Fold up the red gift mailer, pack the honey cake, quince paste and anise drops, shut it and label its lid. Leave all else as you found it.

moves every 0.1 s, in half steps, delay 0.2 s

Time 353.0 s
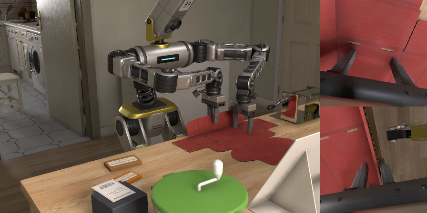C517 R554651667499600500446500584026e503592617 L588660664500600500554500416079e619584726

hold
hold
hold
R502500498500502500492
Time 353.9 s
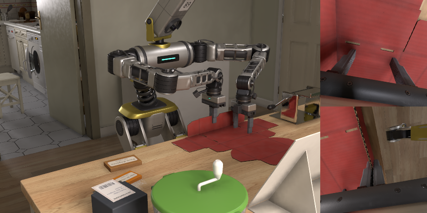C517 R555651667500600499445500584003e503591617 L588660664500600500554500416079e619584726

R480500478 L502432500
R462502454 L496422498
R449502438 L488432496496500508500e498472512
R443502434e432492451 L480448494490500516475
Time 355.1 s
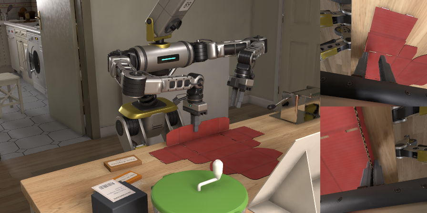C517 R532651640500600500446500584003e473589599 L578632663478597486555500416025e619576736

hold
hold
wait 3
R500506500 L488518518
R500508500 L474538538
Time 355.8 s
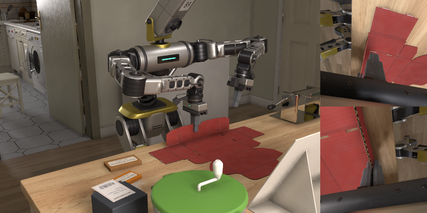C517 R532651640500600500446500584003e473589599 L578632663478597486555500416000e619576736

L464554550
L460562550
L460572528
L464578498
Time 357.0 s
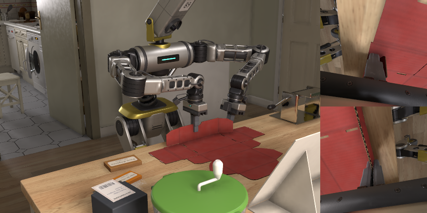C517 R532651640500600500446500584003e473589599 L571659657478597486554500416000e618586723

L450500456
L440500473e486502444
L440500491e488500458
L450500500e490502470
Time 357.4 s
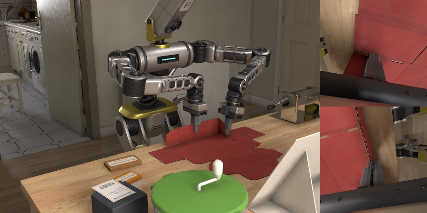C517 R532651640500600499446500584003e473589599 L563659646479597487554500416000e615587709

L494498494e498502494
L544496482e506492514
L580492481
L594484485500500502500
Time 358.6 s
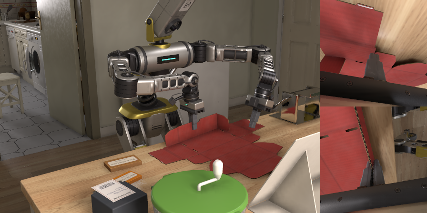C517 R531648639509599505446501584003e465589597 L596649636467592479554500416000e618587718

L480542478498500500500e494514474
R500504502 L460514472
R502508502500500504500 L458484472
R504516504496500510500 L464468478
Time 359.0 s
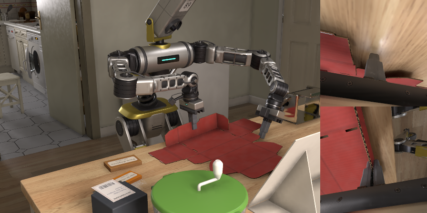C517 R531648639509599505446500584003e465589597 L598658631464590477554500416000e616590713

R508518506494498512500 L466464478
R508516504492498510500 L466470478
R504510502496498506500 L466480476504500496500
L462488478506500492500
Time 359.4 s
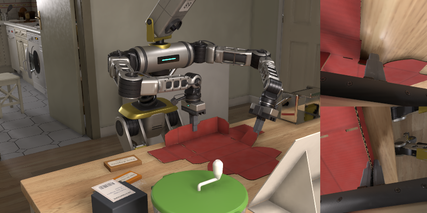C517 R531651640501600501447500585003e472590599 L591652626465591477554500416000e615588709

L458498486508500488500
L458508498508500486522
L460512504508500486500
L460514506508500488529
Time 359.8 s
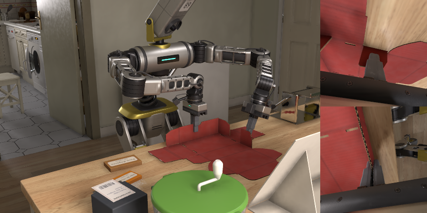C517 R532651640500600500447500585003e473590599 L582650623471594481554500416003e613585702

L462516508510500488500e488486474
L468518510508500488524
L470520512508500488500
L480518510508500488520
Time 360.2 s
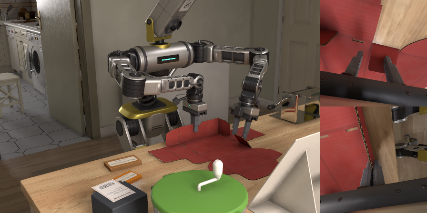C517 R532651640500600500447500585003e473589599 L574653624481597487554500416062e610583696

L506506492508500490500
L536494474508500490500
L558496475510500486500
L562504487512500482500
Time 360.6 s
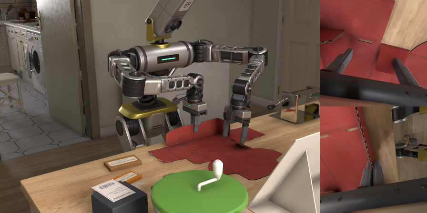C517 R532651640500600500447500585003e473589599 L573656624489599493554500416092e607583691

L544516498510500486500
L520526500
L506532500
L502530500500500498500
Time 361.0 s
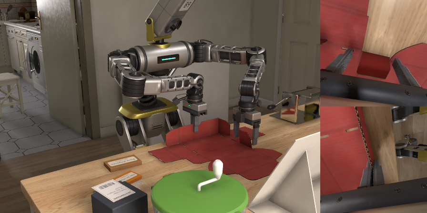C517 R532651640500600500447500585003e473589599 L583657622499600500554500416092e605583688

L500520500
Le498502498
hold
hold
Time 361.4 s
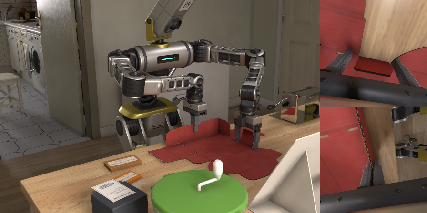C517 R532651640500600499447501585003e473589599 L583660622500600500554500416092e605584687

R512510496506498498500
R524510492510500494526
R534512490512500488500
R534512488512502488537
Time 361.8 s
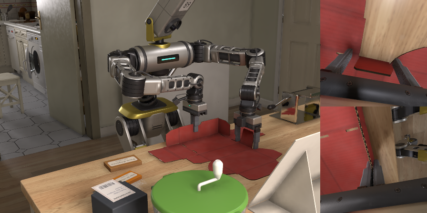C517 R532651640500600502447498585005e472590599 L583660622500600500554500416092e604584687

R536508492514502488500
R542508498516502486518
R552512504518502484500e502518504
R556516510520502482513
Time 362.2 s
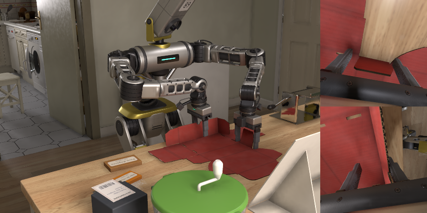C517 R540654639509599512447495585072e471594600 L583660622500600500554500416092e605584687

R550522510518502486500
R536526506512502490505
R522532504
R510532500 L498516502
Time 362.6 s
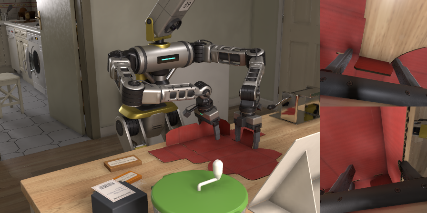C517 R550657640520595525447489584095e472600601 L583660622500600500554500416092e604584687

R506530500 L498504502
L498492502500502502500
L502480500
R500526502506496504500 L504474500498502500500
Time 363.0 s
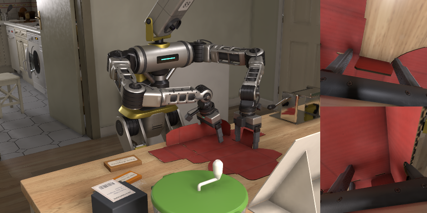C517 R552659640524594523448492585093e473600602 L583660622500600500554500416092e605584687

L502484500
R498526504 L502496498
R498526504
hold
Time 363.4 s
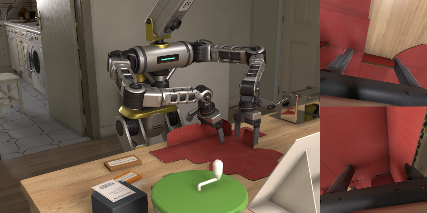C517 R553659640524594522448493585094e473600602 L583656622500600499553499415092e606582688

hold
hold
L502504498
hold
L502504498
L502504498
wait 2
L500502508
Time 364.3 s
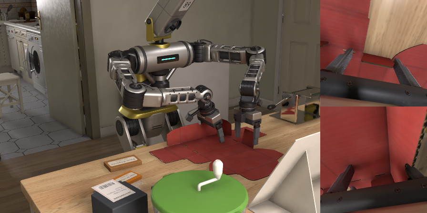C517 R553659640524594522448494585094e473600602 L583656622500600499553499415092e605582688

L496500516502502500500
L496492516
L492488516
L490486518
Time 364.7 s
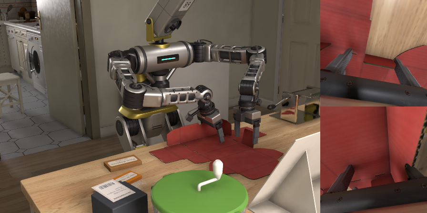C517 R553659640524594522448494585093e473600602 L583655624501600499552499415094e607581690

L488488520
R498526504508498506500 L488490522e504484508
L486490522
L484490522
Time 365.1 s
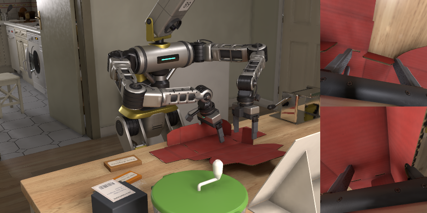C517 R553659640525594522448494585093e473601602 L582651626502600498552497415094e608578692

L484492524
L484494530
L482494534
L478496536
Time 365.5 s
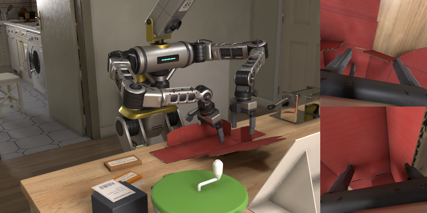C517 R553659640525594522448494585093e473601602 L580646629502600497552497415094e609575694

L476498538506500504496
L476504540
L478508540508502506493
L478516540
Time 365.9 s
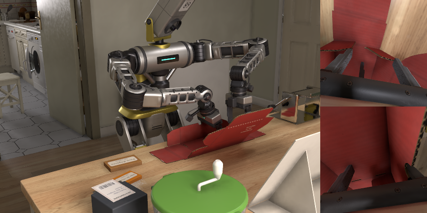C517 R553659641525594522448494585094e473601602 L576643635502600496552495415091e611573698

L480522538508500504493
L486530528
L494534514508500504487
L494536514
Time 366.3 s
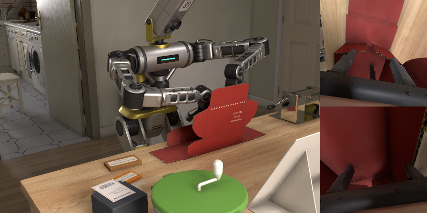C517 R553659641525594522448494585094e473601602 L573643641502600496552496415078e612573701

hold
hold
R494494500506500508500
R488462496504502508500
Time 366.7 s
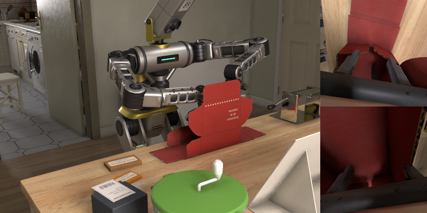C517 R553659640525594522448494585093e473601602 L572644642501600497552497415065e612574700

R476426488494510506500e490448486
R464412480486518508503
R450430480488524510500
R440458485492528512486
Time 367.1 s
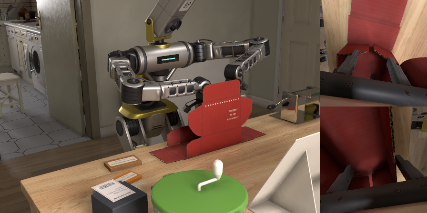C517 R548646638522596516455496589097e471592599 L572644642501600498552497415065e612573700

R432480487494530514500
R426490489496532516475
R422496491498534516500 L496530502
R422496493498534516478 L492530498506500502504
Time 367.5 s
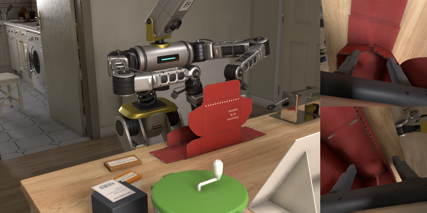C517 R533639636515599506476498597061e462586597 L572644642501600498552497415065e612573700

R422496493498534516500e456480496 L488532496
R424498491498534516478 L488532494504502504504
R430506491498534514500
R442518491498534512484
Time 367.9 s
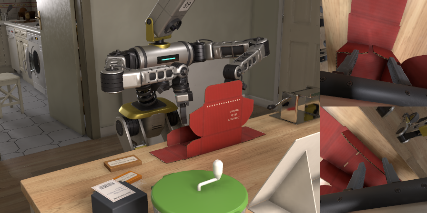C517 R516638634506600502502498600016e451583596 L571643640502600498552497415070e611574699

R460540490500536508500
R476558490500538504500 L498534504506500504500
R484568490500538502500
R490568488500536500500 L498534504
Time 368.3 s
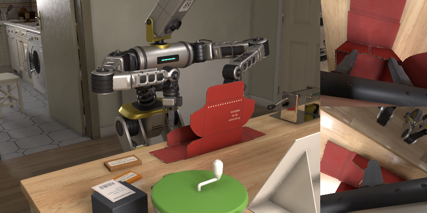C517 R506645633500600500529500596000e444586596 L570643640502600497552497415071e611574698

R496558478502536500500
R502544466502538500500
R512524454500538500500
R522508448500536500500
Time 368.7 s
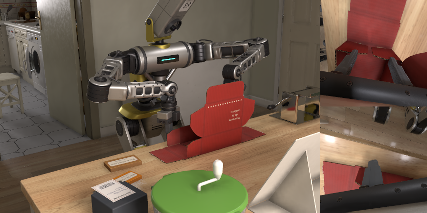C517 R504658628500600501555499583000e440593597 L570643640502600497552497415071e611574698

R534500452500536500500
R544500464500536500500e532494496
R554500478500534500500e546498496
R562502489500528500500
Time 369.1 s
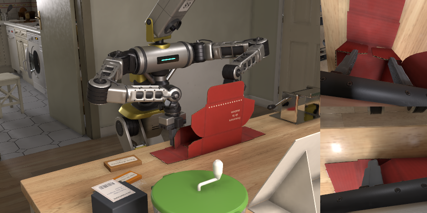C517 R511659619500600501576500565000e443593597 L570643640502600497552497415070e611573698

R564502509500518500500
R564500527500508500500
R552502544
R534500548498500498500
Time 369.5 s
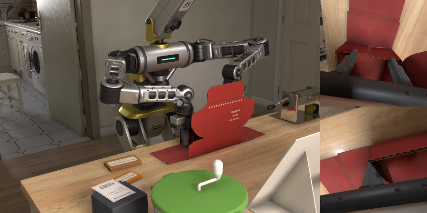C517 R524658621500600500585500553000e456595597 L570643640501600497552497415070e611573698

R518488510488500492500
R506472468478500486500
R498460452472500482500
R494454456470500480500e468464492
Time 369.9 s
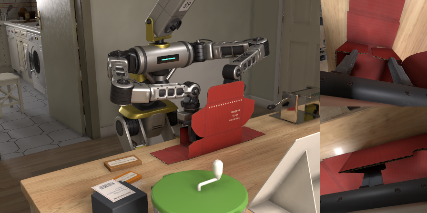C517 R528655623506599491585500553000e460594597 L570643640501600497552497415070e611573698

R492452462468500480500
R490450464468500480500
R488454464468500480500
R486458460468500480500
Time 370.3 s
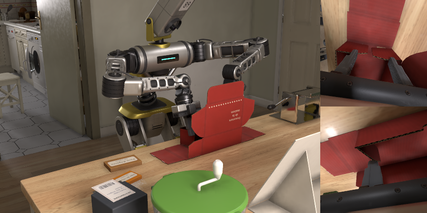C517 R526644615520593468585500553000e453587596 L570643640501600497552497415070e611573698

R482468454468500480500
R480476450470500480500
R480480448470500482500
R480482452472500484500
